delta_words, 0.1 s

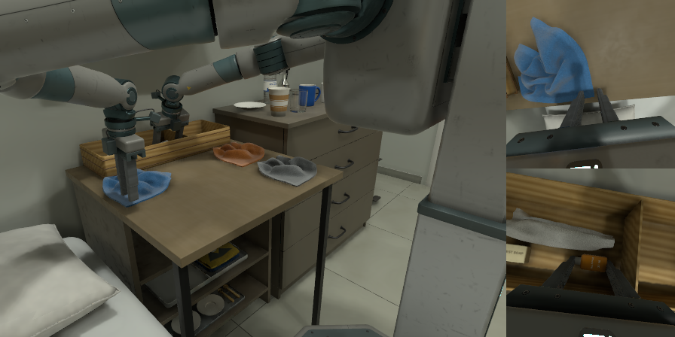R -328 376 1129, -27 93 26, 70 0 72, 76. L -327 363 750, -6 100 6, 72 9 -69, 31. Base. Camera 1160, 0 37 93, 100 1 0

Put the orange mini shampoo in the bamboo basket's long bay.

R away 1 open 18 L right 0 B500500500
